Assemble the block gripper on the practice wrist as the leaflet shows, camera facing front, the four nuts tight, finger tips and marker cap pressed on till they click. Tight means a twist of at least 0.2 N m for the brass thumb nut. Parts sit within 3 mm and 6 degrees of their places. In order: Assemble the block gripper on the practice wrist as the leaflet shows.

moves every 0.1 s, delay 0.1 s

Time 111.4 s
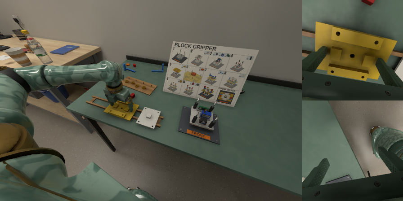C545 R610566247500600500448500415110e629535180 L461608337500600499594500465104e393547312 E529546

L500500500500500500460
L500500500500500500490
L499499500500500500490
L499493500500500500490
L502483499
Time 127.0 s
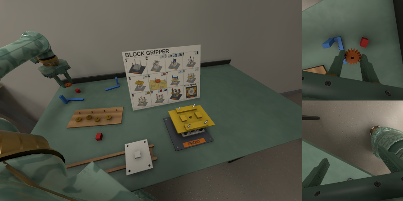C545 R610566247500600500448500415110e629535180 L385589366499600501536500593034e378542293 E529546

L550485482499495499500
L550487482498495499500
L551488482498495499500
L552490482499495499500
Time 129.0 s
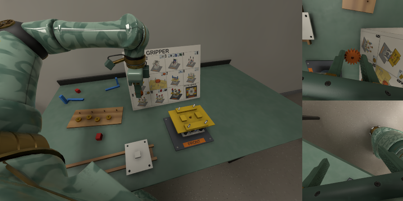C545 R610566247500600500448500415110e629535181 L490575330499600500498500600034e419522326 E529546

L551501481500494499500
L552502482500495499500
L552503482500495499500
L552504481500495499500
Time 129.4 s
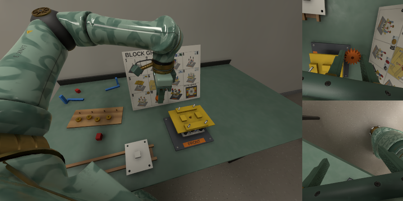C545 R610566247500600500448500415110e629535181 L515576322499600500489500599034e447516329 E529546

L551505482500495499500
L551507482499494499500
L546507484499494499500
L537507486500495499500
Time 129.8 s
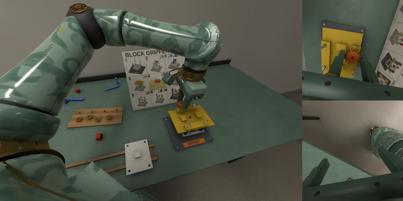C545 R610566247500600500448500415110e629535181 L537578314498600500480500598034e468516326 E529546

L523505491500496499500
L510503496500498499500
L503501499
hold
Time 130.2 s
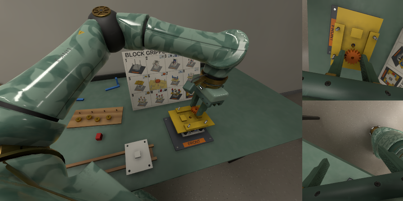C545 R610567247500600500448500415110e629535181 L545580311499600500476500597034e474517324 E529546

hold
L495503498
L491508497500501500500
L493514498
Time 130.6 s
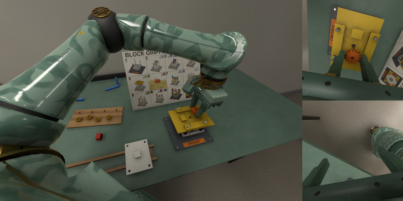C545 R610567247500600500448500415110e629535181 L543582311500600500477500597034e473518325 E529546

L497518499
L499514499
L500507499
L500504500
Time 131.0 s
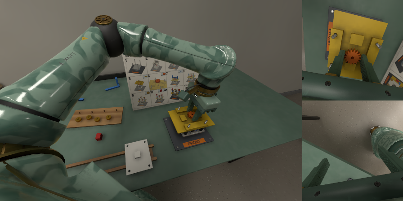C545 R610567247500600500448500415110e629535180 L543587310499600500477500597034e473521326 E529546

L499505500
L499505500
L500505500
L500504499
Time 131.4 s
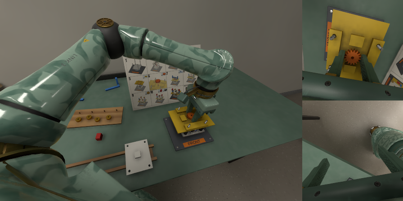C545 R610567247500600500448500415110e629535181 L543590311499600500477500597034e473522326 E529546

L500503499
hold
hold
L499501500500500500510
L499501500500500500503
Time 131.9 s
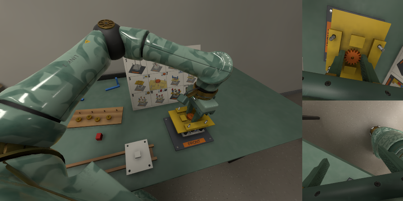C545 R610567247500600500448500415110e629535181 L543590311499600500477500597039e473523326 E529546

L500491499
L500474500
L493464507
L480466520500498500500
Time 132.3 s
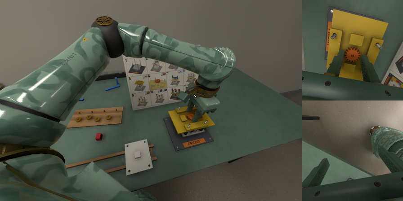C545 R610567247500600500448500415110e628535180 L542583311499600500477500597037e471517325 E529546

L471471530
L469472533500498500500
L468472533500498500500
L468472532500497500500
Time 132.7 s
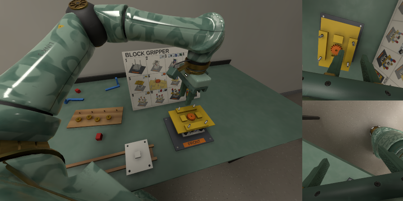C545 R610566247500600500448500415110e629535180 L531571323500600500474500597037e457512327 E529546

L468472533500497501500
L468472534500498501500
L469473533500498501500
L468473533500497501500
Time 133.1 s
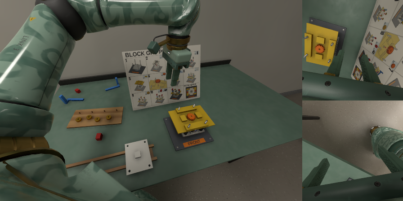C545 R610567247500600500448500415110e629535180 L518559337500600500471500596037e445509326 E529546

L467474534
L467474534501498500500
L468475533501497500500
L467476534
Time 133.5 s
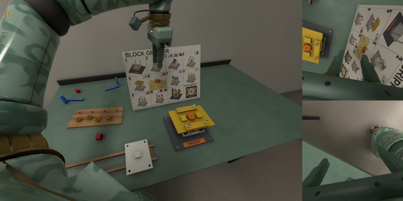C545 R610566247500600500448500415110e629535180 L504548352500600500468500595037e437507325 E529546

L466477535500498501500
L466480535500497501500
L465484535
L463488536501498500500
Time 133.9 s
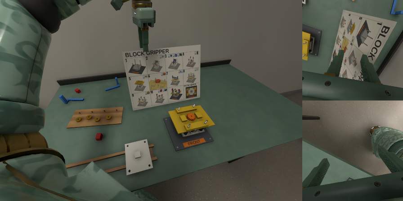C545 R610566247500600500448500415110e629535180 L490539367500600499464501593037e435505324 E529546

L462495536501497501500
L462503536501497501500
L463513533501498501500
L464524529501498501500
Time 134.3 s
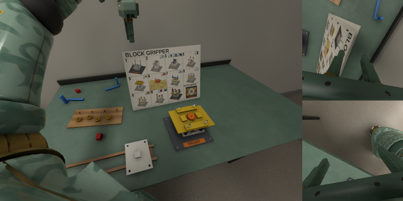C545 R610567247500600500448500415110e629535181 L474538382500600499461501592037e436509326 E529546

L467533523501497501500
L470540517
L472544512501498500500
L473545510501498500500
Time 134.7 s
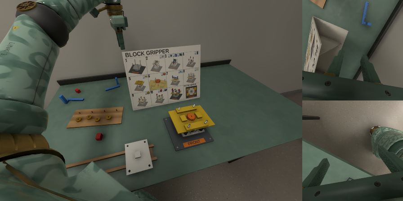C545 R610566247500600500448500415110e629535180 L461550390500600499459500591037e432516328 E529546

L475545508500497500500
L477545506500497500500
L477547505
L477547505501498500500e484521498
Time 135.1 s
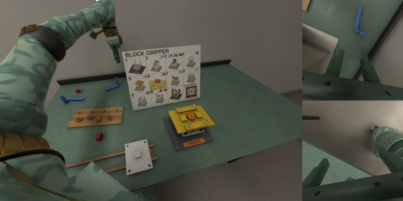C545 R610566247500600500448500415110e629535180 L450572394500600499455500589037e421529328 E529546

L479542505500497500500e490516497
L484533504
L489521502501498500500
L495509500501499500500
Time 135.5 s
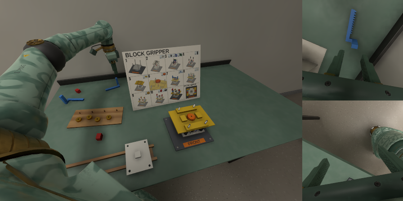C545 R610567247500600500448500415110e629535180 L442589396500600499453501588037e419536328 E529546

hold
hold
hold
hold
L500499500
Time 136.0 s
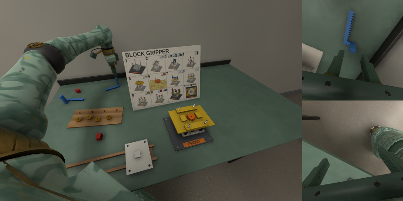C545 R610567247500600500448500415110e629535181 L441591396500600500452500588037e418536328 E529546

hold
hold
hold
L500511500
L500522500
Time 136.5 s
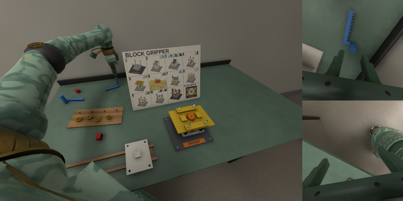C545 R610567247500600500448500415110e629535181 L441592397500600500452500588037e418537328 E529546

L500527499
L500525499
L500518499
L500511500
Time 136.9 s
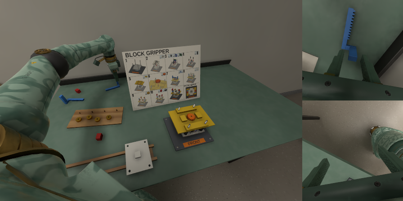C545 R610567247500600500448500415110e629535181 L441603396500600500452500588037e419541328 E529546

L500505500
hold
hold
L500499499500500500462
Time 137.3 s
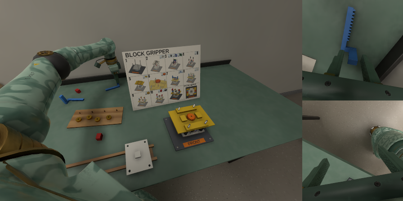C545 R610567247500600500448500415110e629535181 L441604397500600500452500588037e419542328 E529546

hold
hold
hold
L499498500
L499492500
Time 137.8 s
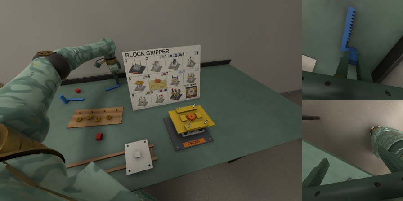C545 R610567247500600500448500415110e629535181 L441604396499600500452500588017e419542328 E529546

L500485496
L501480479500501500500
L501479460
L502479449499502499500
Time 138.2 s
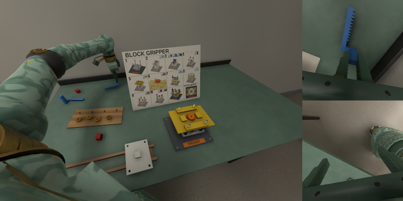C545 R610567247500600500448500415110e628535180 L441598391499600501453499588017e408538323 E529546

L504480448499503499500
L507480449498503500500
L510480450498502500500
L514480452498502500500
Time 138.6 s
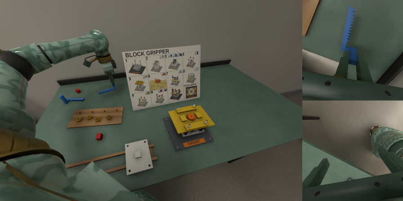C545 R610567247500600500448500415110e629535181 L444589370500600501456499590017e395536314 E529546

L518480452499503500500
L524481456499503500500
L530482459499502500500e503489503
L536484464498502500500e513484511
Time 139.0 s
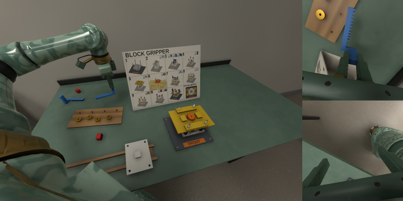C545 R610567247500600500448500415110e629535181 L452581351500600501459499591017e392534311 E529546

L542485469499503500500
L546487474499503500500
L549488478499503500500
L551490481
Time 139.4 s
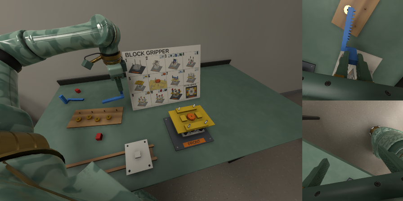C545 R610566247500600500448500415110e629535181 L470575338499600500462500593017e404526319 E529546

L552491482500502499500
L552492484500503499500
L552493485500503499500
L553493485500502499500
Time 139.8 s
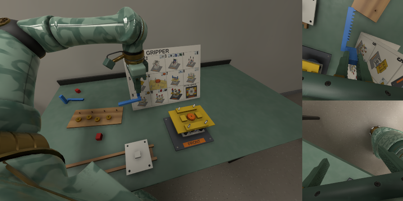C545 R610566247500600500448500415110e629535181 L492572331499600500465500594017e423519326 E529546

L553493485500502499500
L553494486500503499500
L553495487500503499500
L554495487500503499500
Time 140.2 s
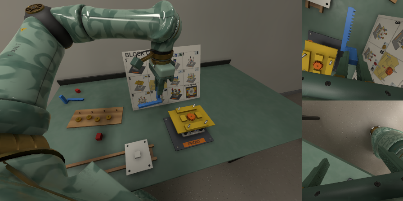C545 R610566247500600500448500415110e629535181 L514569325499600500469500595016e445515329 E529546

L554496486500502499500
L554498486500502499500
L553501487500503499500
L553504487
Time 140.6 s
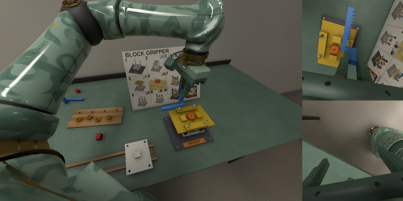C545 R610566247500600500448500415110e629535181 L536568320498600500472500596016e468514325 E529546

L551507487501502499500
L543508489501503499500
L532508492
L517505496500502498500
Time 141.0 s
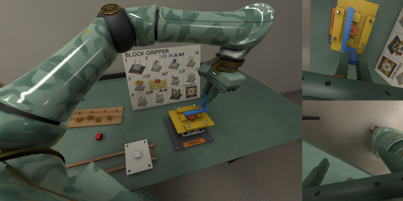C545 R610567247500600500448500415110e628535181 L556571315498600500475500597016e485517318 E529546

L506502498
hold
hold
L500506500496500499500
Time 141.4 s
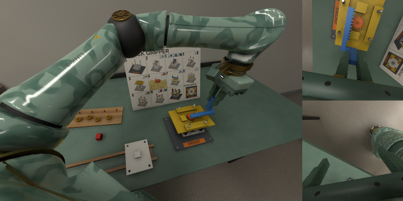C545 R610566247500600500448500415110e629535181 L559572315500600500477500597016e486518318 E529546

L500513501492500499500
L500516502489500498500
L500515501490500498500
L499511500494499498500
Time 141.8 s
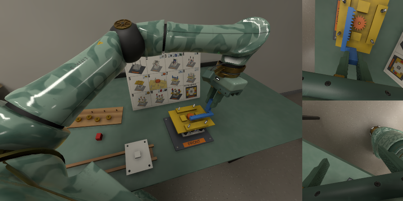C545 R610567247500600500448500415110e629535180 L559576315501599490477510597016e485523320 E529546

L499507500
L499504499500500500500
L499503500
L500502501
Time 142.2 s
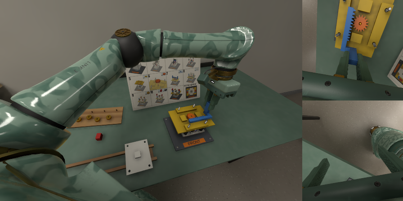C545 R610566247500600500448500415110e629535181 L559580315503599485476516596016e484527322 E529546

hold
L499500500504500501500
L500500498509500502500
L500501496511500503500
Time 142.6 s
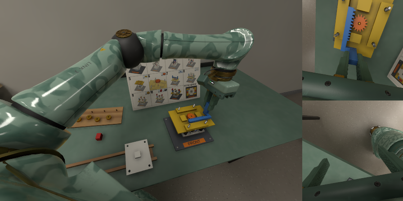C545 R610566247500600500448500415110e629535180 L559581316502599487476513596016e485526321 E529546

L501502496510500502500
L500502498506500501500
L500502499
hold
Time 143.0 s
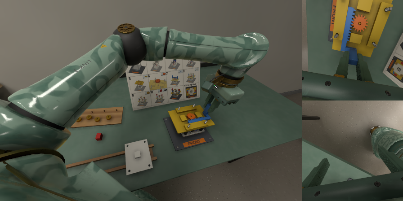C545 R610567247500600500448500415110e629535181 L559582315499600500476500597016e487524319 E529546

hold
hold
L499500499500500500510
L499500499500500500509
hold
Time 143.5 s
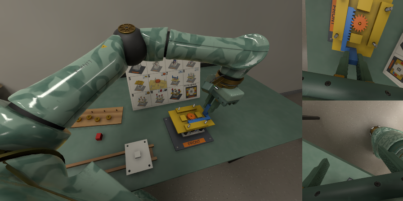C545 R610566247500600500448500415110e629535181 L559582314499600500476500597027e487524319 E529546

hold
L500492500
L500480500
L500472499
